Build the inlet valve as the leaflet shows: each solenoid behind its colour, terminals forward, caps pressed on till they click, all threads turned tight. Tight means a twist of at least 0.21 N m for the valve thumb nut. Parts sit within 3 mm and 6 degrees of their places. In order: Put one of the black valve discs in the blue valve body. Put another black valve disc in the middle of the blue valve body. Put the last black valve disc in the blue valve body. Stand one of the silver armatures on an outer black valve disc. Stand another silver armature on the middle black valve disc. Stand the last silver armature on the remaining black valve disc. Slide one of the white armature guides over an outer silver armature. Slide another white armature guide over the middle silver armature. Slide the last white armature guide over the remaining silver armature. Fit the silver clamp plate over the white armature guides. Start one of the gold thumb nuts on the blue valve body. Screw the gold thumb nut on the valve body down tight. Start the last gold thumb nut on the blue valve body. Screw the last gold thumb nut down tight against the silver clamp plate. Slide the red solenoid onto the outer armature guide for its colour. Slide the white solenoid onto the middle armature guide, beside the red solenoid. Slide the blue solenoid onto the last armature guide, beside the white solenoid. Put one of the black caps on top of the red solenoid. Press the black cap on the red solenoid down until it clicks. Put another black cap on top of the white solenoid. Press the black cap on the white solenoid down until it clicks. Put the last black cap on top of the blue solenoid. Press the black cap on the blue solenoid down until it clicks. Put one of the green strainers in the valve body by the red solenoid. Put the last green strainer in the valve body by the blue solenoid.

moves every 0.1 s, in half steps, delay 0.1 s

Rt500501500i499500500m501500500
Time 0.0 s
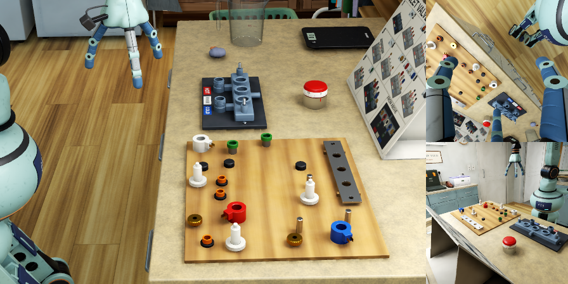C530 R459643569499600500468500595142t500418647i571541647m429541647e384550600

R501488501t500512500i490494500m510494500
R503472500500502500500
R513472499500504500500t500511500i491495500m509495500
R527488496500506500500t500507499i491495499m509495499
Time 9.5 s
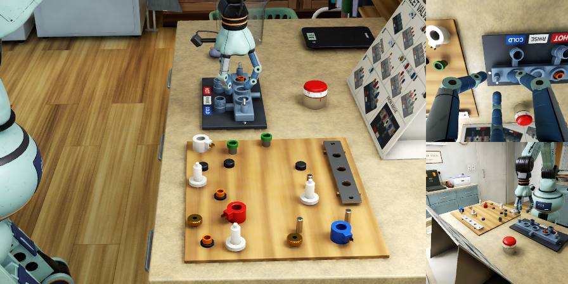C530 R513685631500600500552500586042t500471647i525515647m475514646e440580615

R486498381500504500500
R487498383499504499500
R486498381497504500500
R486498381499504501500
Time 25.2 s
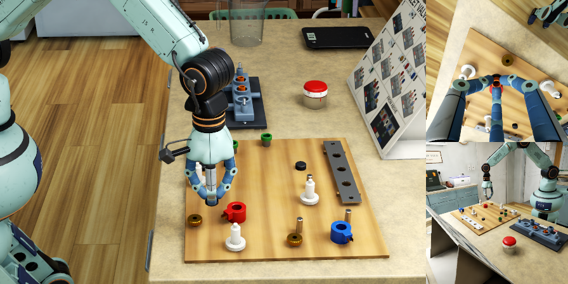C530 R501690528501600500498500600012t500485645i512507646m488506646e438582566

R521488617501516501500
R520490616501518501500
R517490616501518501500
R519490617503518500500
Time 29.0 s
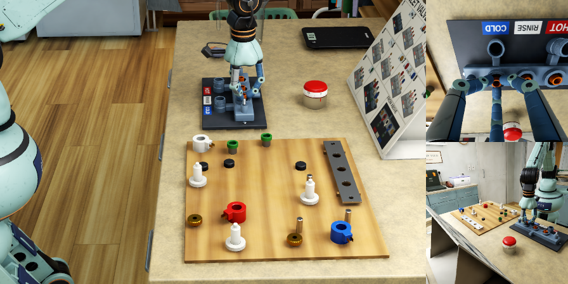C530 R519698648500600500549500587012t500485646i512507646m488506646e448592622

Rt500497500i503502500m497502500
Rt500495500i504502500m496502500
Rt500489500i510506500m490506500
R500498500t500493500i508505500m492505500
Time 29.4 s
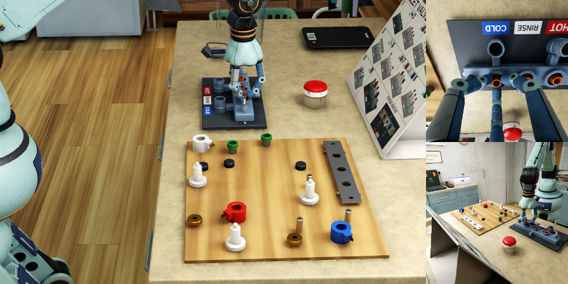C530 R519697648500600500549500587018t500482646i515508646m486508646e448592622

R500488500
R500478500
R500466500
R500460500
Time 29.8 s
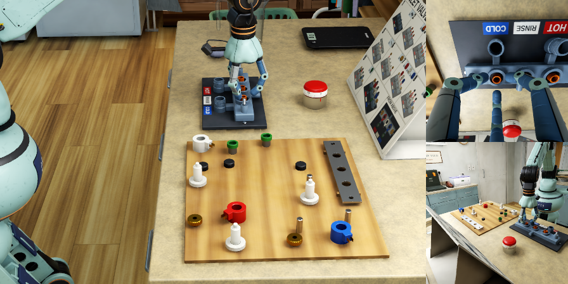C530 R519695648500600500549500587035t500475646i522513646m478513646e447591622

R500464500
R500474500
R500484500
hold
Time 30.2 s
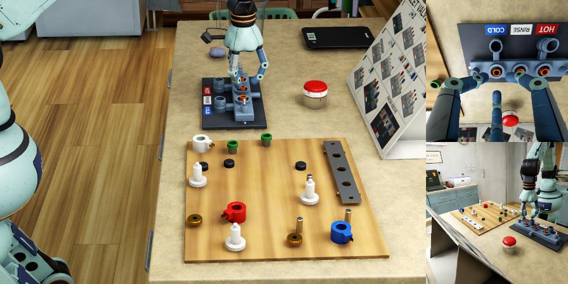C530 R519688648500600500549500587035t500475646i523513646m478513646e445587621

hold
hold
B500498500
B501494500
B503487500
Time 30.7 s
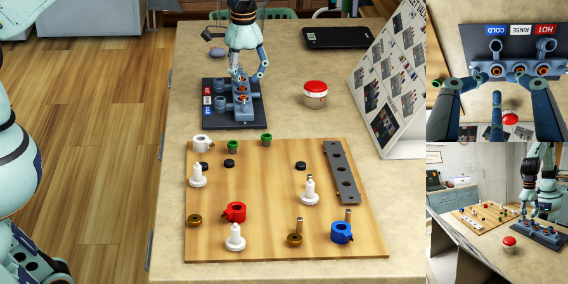C530 R519687648500600500549500587035t500475646i523513646m478513646e445587621

B504480500
B505474500
B506471500
B507468500
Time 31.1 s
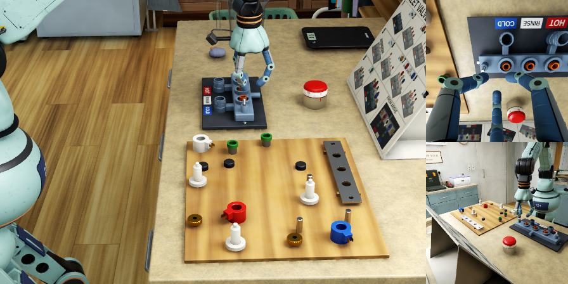C530 R523687641500600500549500587035t500475646i523513646m478513646e449587614

B507467500
B507467500
B506468501
B506472501
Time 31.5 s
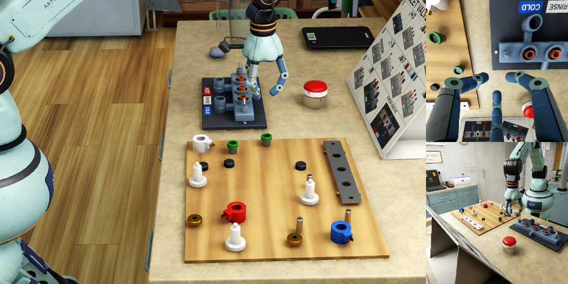C530 R531687628500600500549500587035t500475646i523513646m478513646e456587601

B505477500
B504482500
B502488500
hold
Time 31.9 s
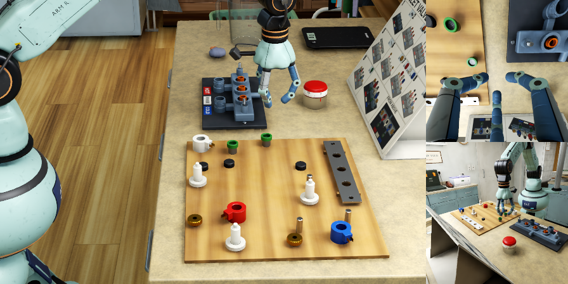C530 R536687618500600501549500587035t500475646i523513646m478513646e462587592

hold
hold
hold
hold
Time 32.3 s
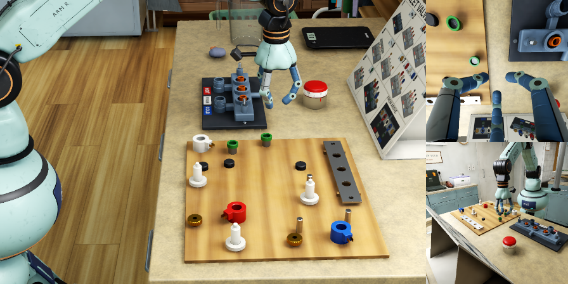C530 R537687618500600500549500587035t500475646i523513646m478513646e462587591

hold
hold
R503498483
R510496462
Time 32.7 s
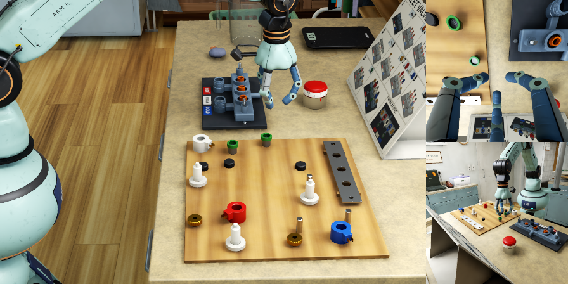C530 R537687618500600500549500587035t500475646i523513646m478513646e462587591

R515492439500504500500
R518490422500506500500
R522488407500508500500
R525488395500512500500
